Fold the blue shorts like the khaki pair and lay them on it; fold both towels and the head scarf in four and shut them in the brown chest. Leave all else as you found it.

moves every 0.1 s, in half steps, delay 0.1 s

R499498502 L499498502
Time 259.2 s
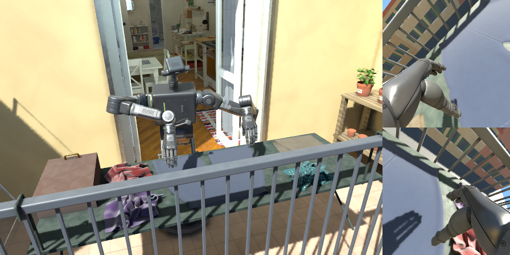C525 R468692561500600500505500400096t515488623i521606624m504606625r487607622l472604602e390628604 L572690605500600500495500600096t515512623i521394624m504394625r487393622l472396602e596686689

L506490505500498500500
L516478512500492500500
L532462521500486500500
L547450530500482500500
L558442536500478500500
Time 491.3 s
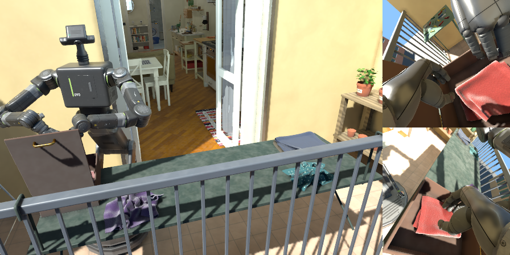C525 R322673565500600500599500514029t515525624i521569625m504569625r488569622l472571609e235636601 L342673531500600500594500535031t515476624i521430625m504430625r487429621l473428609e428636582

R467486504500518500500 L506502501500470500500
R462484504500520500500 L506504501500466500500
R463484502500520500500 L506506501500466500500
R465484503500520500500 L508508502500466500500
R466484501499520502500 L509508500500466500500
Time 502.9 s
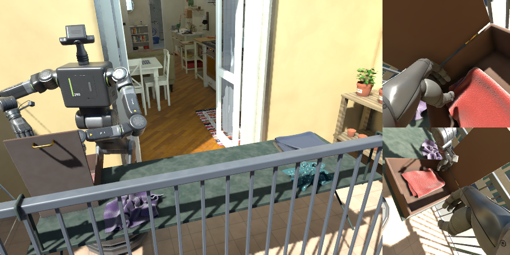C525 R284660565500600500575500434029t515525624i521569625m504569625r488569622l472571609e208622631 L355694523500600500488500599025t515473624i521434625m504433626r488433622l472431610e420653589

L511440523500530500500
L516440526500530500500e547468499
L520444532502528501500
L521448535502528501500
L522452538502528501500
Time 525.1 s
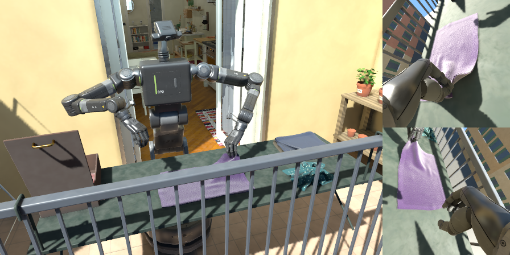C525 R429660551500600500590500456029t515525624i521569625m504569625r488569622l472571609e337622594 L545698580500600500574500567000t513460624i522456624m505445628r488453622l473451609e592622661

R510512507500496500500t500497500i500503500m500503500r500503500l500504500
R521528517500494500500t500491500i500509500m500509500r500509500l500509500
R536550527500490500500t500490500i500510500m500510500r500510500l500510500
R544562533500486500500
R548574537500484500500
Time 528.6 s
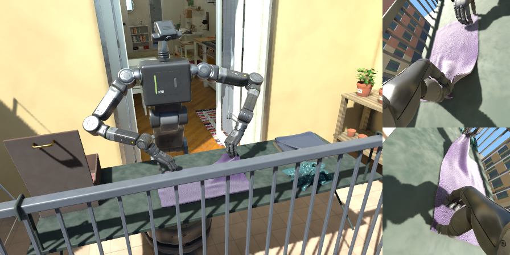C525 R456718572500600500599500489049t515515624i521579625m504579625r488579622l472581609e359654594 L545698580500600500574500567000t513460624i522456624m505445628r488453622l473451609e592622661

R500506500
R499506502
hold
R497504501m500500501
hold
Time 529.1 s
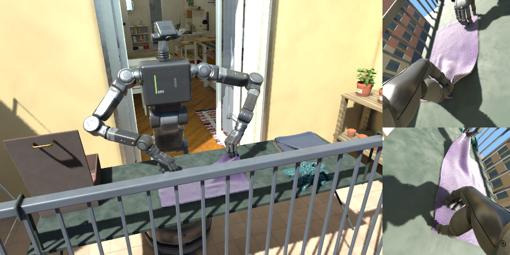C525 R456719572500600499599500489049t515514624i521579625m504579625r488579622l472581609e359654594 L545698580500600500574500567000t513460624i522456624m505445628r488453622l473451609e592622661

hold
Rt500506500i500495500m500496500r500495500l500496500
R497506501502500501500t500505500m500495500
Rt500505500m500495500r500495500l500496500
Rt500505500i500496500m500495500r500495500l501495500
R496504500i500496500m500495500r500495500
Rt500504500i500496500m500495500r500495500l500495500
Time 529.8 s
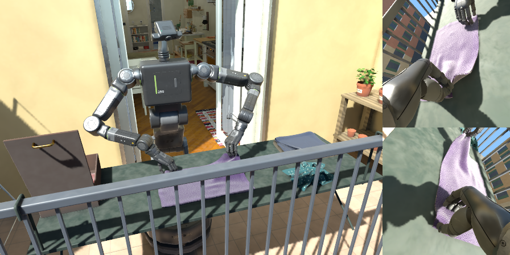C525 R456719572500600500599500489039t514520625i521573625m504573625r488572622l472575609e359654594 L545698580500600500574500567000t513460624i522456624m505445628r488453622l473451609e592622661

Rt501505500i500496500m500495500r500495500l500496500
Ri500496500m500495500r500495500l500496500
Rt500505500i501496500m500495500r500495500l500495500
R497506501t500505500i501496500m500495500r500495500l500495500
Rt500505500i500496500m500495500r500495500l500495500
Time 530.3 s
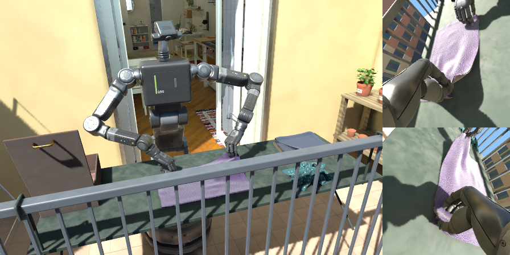C525 R456719572500600500599500489027t515525625i521567625m504566625r488565622l472568609e359654594 L545698580500600500574500567000t513460624i522456624m505445628r488452622l473451609e592622661

Rt500506500i500496500m500495500r500495500l500495500
Rt500506500i500496500m500495500r500495500l500494500
Rt500505500i500496500m500495500r500495500l500494500
R496504500t500506500i500496500m500495500r500495500l500494500
Rt500506500i500496500m500495500r500495500l500494500
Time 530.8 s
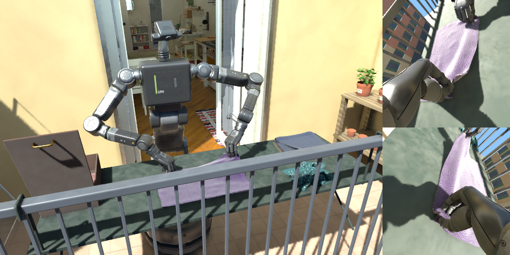C525 R456719572500600500599500489014t515532625i521562625m504560625r488557622l472560609e359654594 L545698580500600500574500567000t513460624i522456624m505445628r488452622l473451609e592622661

R496506498t501507499i500496500m500494499r500495500l500494500
Rt501507499i500495500m500494499r500495500l500494500
Rt501507499i500495500m500494499r500495500l501494500
Ri500495500m500495500r500495500
Rt501506500i500494500m500494500
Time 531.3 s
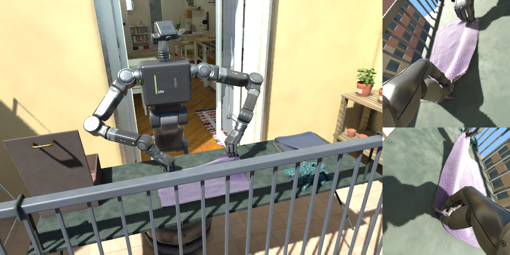C525 R457719572500600500599500489004t514537625i521557626m504555626r488550622l472551610e360654594 L545698580500600500574500567000t513460624i522455624m505445628r487452622l473451609e592622661

Rt501502499i500493499m500499499
R493506501i500492499
R493506501t501509497i500494498m500496498
Rt502519494i499490496m501493498
Rt503528490i498486494m501490497
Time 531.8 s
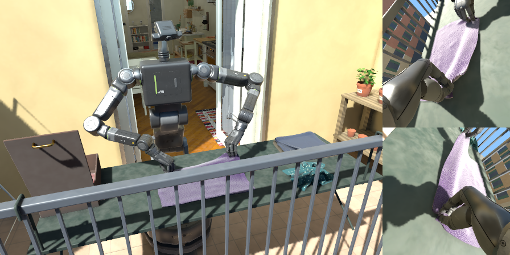C525 R457719572500600500599500489002t515536625i522553626m504554626r488547622l473549610e359654594 L545698580500600500574500567000t513460624i522455624m505445628r487452622l473451609e592622661

R496506500t503531487i498484493m501490496
hold
hold
hold
hold
hold
hold
hold
R496504500
hold
R496506500
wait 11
R494496499 L498498499
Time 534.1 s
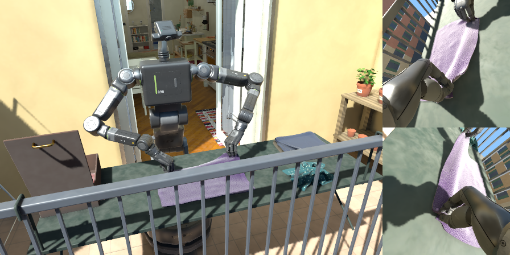C525 R456719572500600500599500489000t515539625i522554626m504553626r488547622l473549610e359654594 L545698580500600500574500567000t513459624i522455624m505445628r487452622l473451609e592622661

R494484495 L498498499500502500500
R494468490500498500500 L497498496500504500500
R498456486500496500500t503529487 L497498496500506500500
R499450479 L496498496500506500500
R500452478 L498498495500506500500
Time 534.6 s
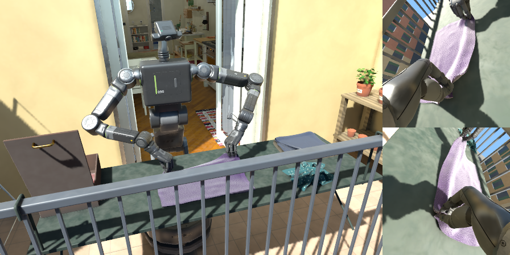C525 R456712569500600500600500491000t515539625i522554626m504553626r488547622l473549610e358651591 L545698580500600500576500564000t513459624i522455624m505445628r488452622l473451609e592622660

R501454471500496500500 L499498493500506500500
R500458469502494501500 L501498489501508498500
R503462463500492500500 L501496485501510498500
R504468460500492500500 L502494479500512500500
R506472456500492500500 L503490472500514500500
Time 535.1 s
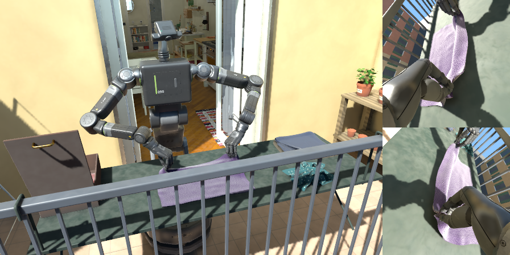C525 R457702561500600500600500496000t515539625i522554626m504553626r488547622l473549610e360646586 L545697576500600500581500558000t514459624i522455624m505445628r488453622l473451609e591625657

R505476453500492500500 L504490469500514500500
R507478454500492500500 L504488464498512499500
R508480453500492500500 L505490462498512499500
R508484453500492500500 L506490461500512500500
R506488452500492500500 L507492459500512500500
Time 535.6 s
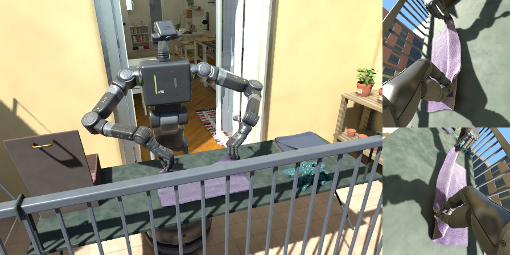C525 R459697550499600500600501503000t516539625i522554626m504553626r488547622l473549610e366643580 L547695568500600500587500549000t514459624i522455624m505445628r488453622l473451609e588631649

R507492450500492500500 L507494459500512500500
R507494450500490500500 L507496459500514500500
R509500451498490499500 L507500459500514500500
R508504453498490499500 L506506456501514498500
R508510453500490500500 L508510457499512497500
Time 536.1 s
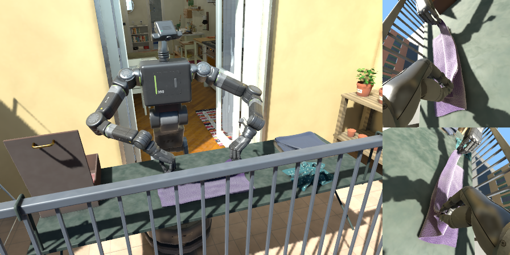C525 R461697537500600500599500511000t516539625i522554626m504553626r488547622l473549610e374642575 L549696557500600500592500539000t514459624i523455624m505446628r488453622l473451609e584636638

R508512453500490500500 L508512457498512499500
R507516454500490500500 L511516456498512499500
R508518457498490499500 L508518457500512500500
R504516464498492499500 L506514465501510498500
R504514475 L504510475500508500500
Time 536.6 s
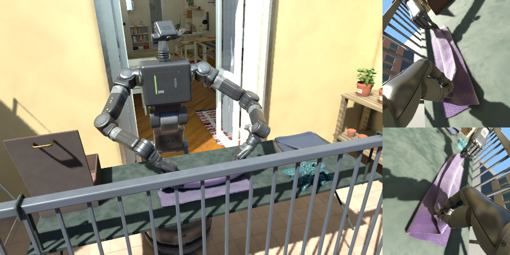C525 R464701526500600500598500520000t516539625i522554626m504553626r488547622l473549610e386642571 L552700546500600500596500529000t514459624i523455624m505446627r488453622l473451609e576640625

R499506488499498502500 L502502487498504499500
L499500497
hold
hold
hold
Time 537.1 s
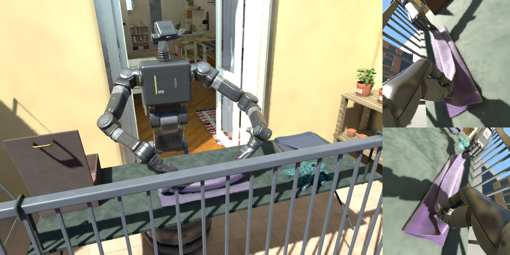C525 R464702524499600500598501520000t516539625i522554626m504553626r488547622l473549610e388642570 L552701544500600500596500528000t514459624i523455624m505446627r488453622l473451609e575640623

hold
hold
L495496502
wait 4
R498494504500506500500 L496496503501494498500
R499492506499514502500e485494499 L496492503502486496500
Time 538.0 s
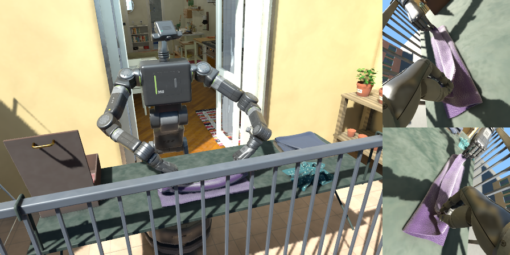C525 R464702524499600500598501520000t516539625i522554626m504553626r488547622l473549610e387642570 L552701544500600500596500528000t514459624i523455624m505446627r488453622l473451609e575640623

R498488508500522504500 L497490505504476496500
R499486511501528507500 L496488507505470494500
R498486508501534507500 L496490507504466491500e519486521
R498490508500534509500 L496490504504466491500
R497490505500534509500 L497492501504466493500
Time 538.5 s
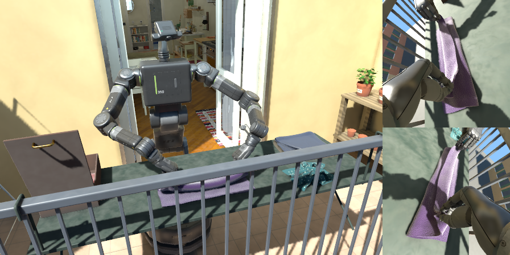C525 R464699526494600501600506498000t516539625i522554626m504553626r488547622l473549610e382640571 L552699545505600504587493549000t513458623i522455624m505447627r488453622l473451609e579638628

R500492504500534509500 L497494501504466493500m500508496
R501494503501534507500 L497496501504466491500
R499496502500534509500 L497496501506468492500
R497498501504532511500 L498496499509468491500t505482492i497506496m500506496r500496500l500496500
R499498497508530515500 L497498496513468491500
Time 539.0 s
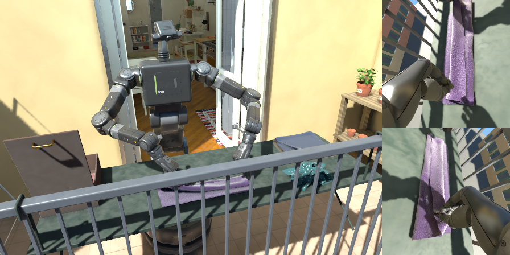C525 R464698526487599504594514470000t515539625i522554626m504553626r488547622l473549610e381639570 L552698545510599511569486571000t512456623i522455624m504449626r488453622l473451609e581636630

R503500495511530514500 L497500492516470490500
R504500493510530516500 L498502490518470491500t506487495i500505497m501506497r500499500
R502504492510530516500 L500504491516470490500t504496498i501501499m500503498
R503504490510530516500 L500504491515470492500t504502500i502498500m500502499
R502506487511530514500 L500504487515472492500t503502500m500501499
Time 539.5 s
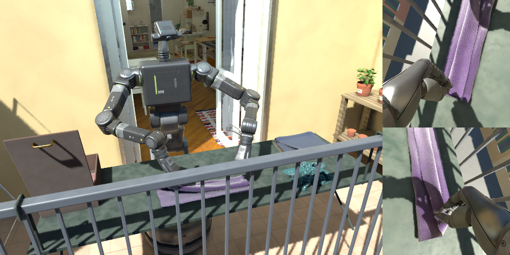C525 R464699525477596518581529449000t515539625i522554626m504553626r488547622l473549610e389638567 L552700544512595527547470583000t512456622i521452624m504448626r488449622l473447609e578636624

R502506487511530514500e542488487 L501506485516470490500i501499501
R503508486510528516500 L499508484516470490500
R504510484508528515500 L502508483516472490500m500502500
R503510486507524513500 L503508486513476493500
R501506489504518509500 L501506489510482494500
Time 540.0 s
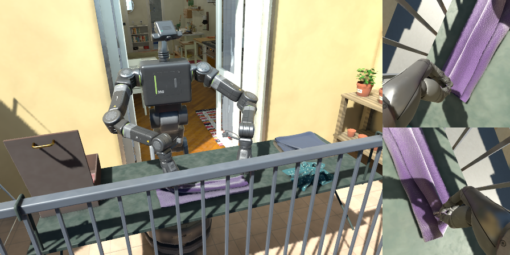C525 R465702522471590533561543434000t515539625i522553626m504553626r488547622l473549610e400636565 L553702540510590543523456587000t513458622i522450626m504449626r488449622l473447609e571637615

hold
R497498501502502501500 Li499501499
hold
R497498501500500500500 Lm501502499
Li500501500
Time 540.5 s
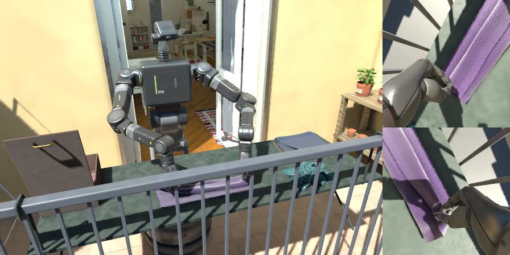C525 R465702521471588537556547432000t515539625i522553626m504553626r488547622l473549610e402636565 L553702539509588546517453587000t513458623i522450625m504449626r488449622l473447609e570637613

hold
R499498502 Lt501498500
Li500502499m500501499
R497500505499498497500 L499498502497504501500t501503501i500497500m500496500r499495501l499495501
R496502509496496496500 L500496500495508502500t501515502i501485502m499482503r500488501l498486501
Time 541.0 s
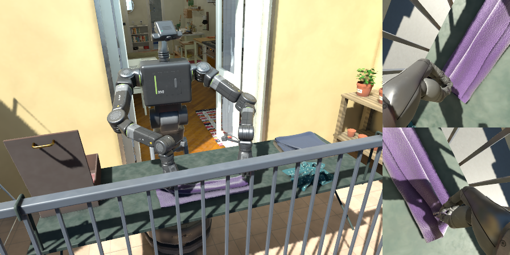C525 R465703521471589536557546432000t515539625i522553626m504553626r488547622l473549610e402636565 L553702539509588546518453587000t513458623i522450625m504449626r487448622l472447610e570637613

R495506515493494492500 L500496500490516502500t501525501i501476501m500473502r500477501l499476501
R492508521489490490500 L499494497486522502500t501523501i499475500m500480500r500476500l500481500
R492510525487488489500 L501496498483526503500t501515500m500489498r500483499
R491510522487488489500 L501494498482526504500i498492499m500495498l501492498
R493510523488488487500 L503496499484526505500
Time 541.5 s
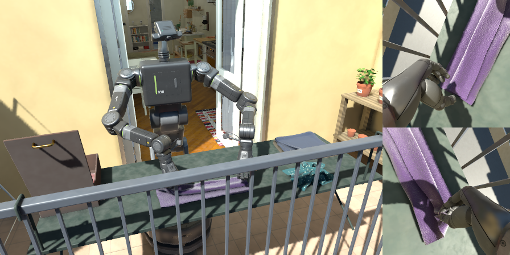C525 R464705525475593526565536433000t515539625i522554626m504553626r488547622l473549610e393639568 L554702538514593533534464587046t515484625i521422626m504424626r487421622l472423610e573637617

R493510523490488488500 L504494497484526505500l501496499
R494508521491490491500 L503496499487522503500e511496514
R495506515492492494500 L500496500488516501500
R496504509496496496500 L500496500493510501500
hold
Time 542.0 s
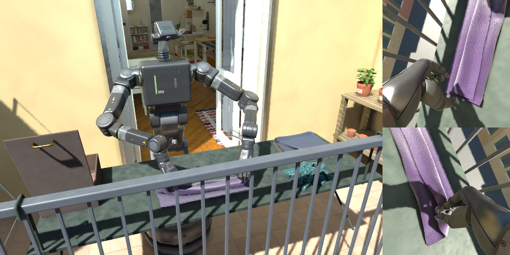C525 R463707529480597517573526436000t515539625i522554626m504553627r488547622l473549610e386642570 L554702537517596520550474583049t515485625i521421626m504421626r487421622l472419609e575637621

hold
hold
Rt503527489i498486494m501492496r500501500l499501500
Rt501510495i498499498m500503498r499511501l499506501
Rt500487499i499515500m500517499r499521501l497523501
Rt500476499i499523499m500523500r499529500l499526500
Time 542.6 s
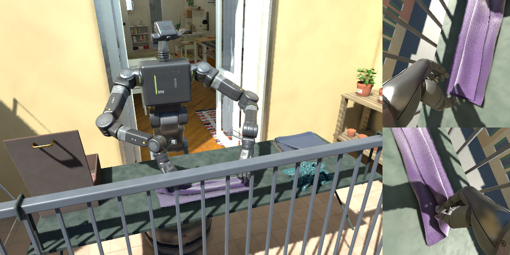C525 R463708529481597517573526436004t515539624i522558626m504558625r487556623l471556611e385642571 L555702537516597520550474583049t515485625i521421626m504421626r487421622l472419609e575637621

Rt501472500i499522499m500519499r501522500
Rt500483500m500513499r501512499l501510499
Rt500494500m500505499r501505499l502507499
Ri500501500
Rt500501500
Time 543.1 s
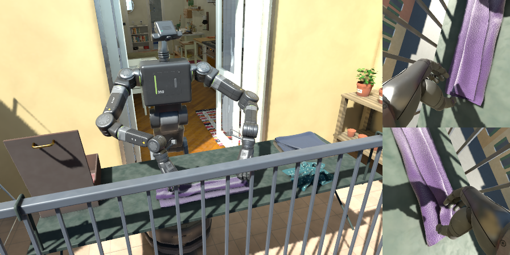C525 R463708529481597517573526436050t515514624i521579625m504579625r488579622l472580609e385642571 L555702537516597520550474583049t515485625i521421626m504421626r487421622l472419609e575637621

hold
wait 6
R497492501496494498500 L498496499497506501500
R497488501495488497500 L500496500495512502500
R496482500493482496500 L503496499491522504500
R496478500494478495500 L505498498488528505500
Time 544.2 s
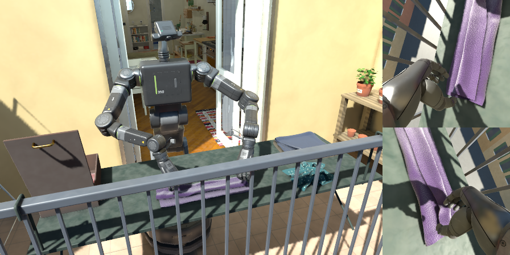C525 R463706528481597513577523441049t515515624i521579625m504579625r488579622l473581609e384642571 L555702536516597516556477579049t515485625i521421626m504421626r487421622l473419609e576637622

R494478499492474494500 L506498496488532505500
R495480497492474494500 L505498498488532505500
R496484496492474494500 L504496497487532507500
R496488494494474495500e491486496 L504496497487532507500
R495494493494472495500 L504496496490530506500
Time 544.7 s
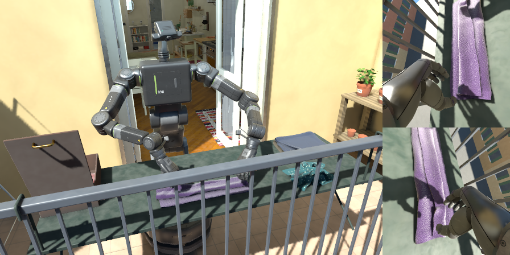C525 R463702527484599503589516458049t515515624i521579625m504579625r488579622l473581609e380639570 L556702535513599502577489563049t515485625i521421626m504421626r487421622l473419609e576638622

R496496491493470492500 L504498497491526504500
R495500488495468493500 L504500496494522504500
R496500482495468493500 L504502497495520502500
R498502477496468491500 L503504495496518503500
R499506475496466491500 L504508496496518503500
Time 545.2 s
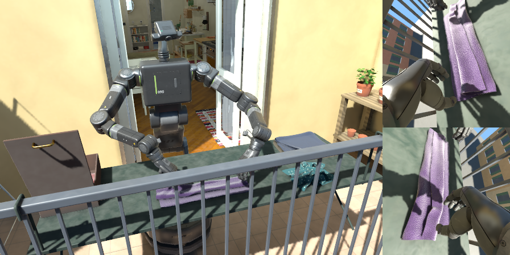C525 R462702522490599494598509483049t515515624i521579625m504579625r488579622l473581609e380638570 L558703533510599494588494547049t515485625i521421626m504421626r487421622l473419609e573639620

R498508472496466491500 L503510495496518504500
R496510467495466493500 L504510496496518504500
R496514462495466493500 L502512496496518504500
R497516461495466493500 L502512496496518503500
R499514466495472493500 L501512498496516503500
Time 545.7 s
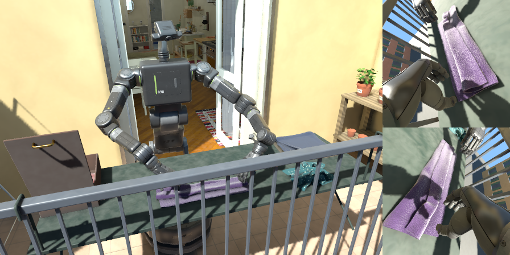C525 R462706514499599489599502511049t515515624i521579625m504579625r488579622l473581609e389640569 L559706531504599489595499533049t515485625i521421626m504421626r487421622l473419609e569641615

R499510475496480496500 L501508498497512501500
R499506488496488498500
hold
hold
hold
